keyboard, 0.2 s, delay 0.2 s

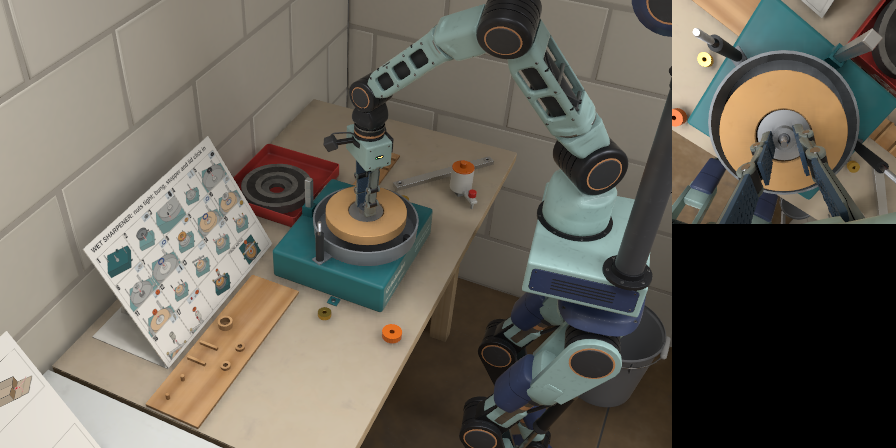R 72 1088 1364, -1 100 0, -43 -1 90, 29. Base. Camera 2032, 0 64 76, 100 -1 0

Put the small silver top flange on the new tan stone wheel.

> z16
